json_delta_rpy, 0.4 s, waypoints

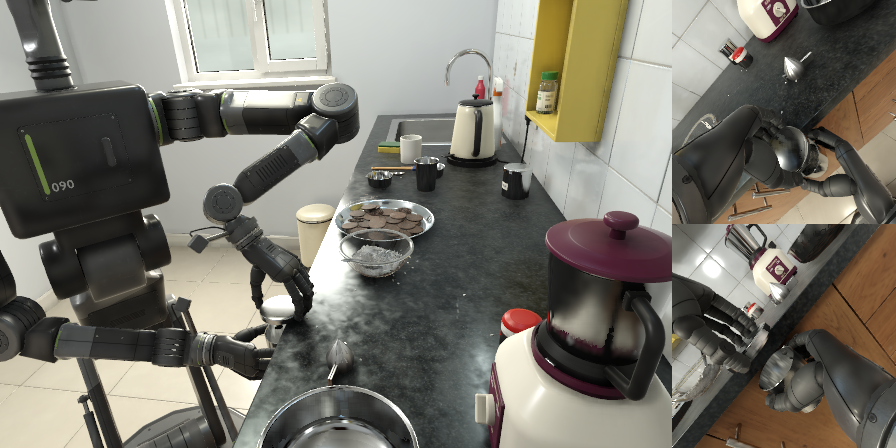R 347 237 853, 3 100 -9, 100 -3 0, 68, tips 15 6 124, 21 88 125, 4 89 125, -12 90 122, -28 89 109. L 350 232 927, 0 -1 -100, -84 -54 0, 72, tips 15 -2 124, 22 -89 125, 4 -89 125, -13 -82 121, -28 -84 109. Camera 980 -40 1410, -76 50 -42, 57 82 -6

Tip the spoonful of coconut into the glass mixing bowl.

{"right": {"position": {"x": 0.1, "y": 0.0, "z": 0.2}, "grip": 0.55, "thumb": {"thumb_x": 1.1, "thumb_y": 21.8, "thumb_z": -1.9}, "index": {"index_x": -0.3, "index_y": -12.0, "index_z": 0.0}, "middle": {"middle_x": 0.4, "middle_y": -6.2, "middle_z": -1.2}, "ring": {"ring_x": 0.2, "ring_y": -3.1, "ring_z": 0.0}, "little": {"little_x": 0.0, "little_y": 0.1, "little_z": 0.3}}, "left": {"position": {"x": -7.6, "y": -7.9, "z": 6.0}, "rotation": {"roll": 0.0, "pitch": 0.1, "yaw": 0.0}, "grip": 0.59, "thumb": {"thumb_x": 1.4, "thumb_y": -31.3, "thumb_z": -2.2}, "index": {"index_x": -0.9, "index_y": 17.9, "index_z": -1.0}, "middle": {"middle_x": -0.4, "middle_y": 8.8, "middle_z": -0.7}, "ring": {"ring_x": 0.1, "ring_y": 3.4, "ring_z": -0.7}}}
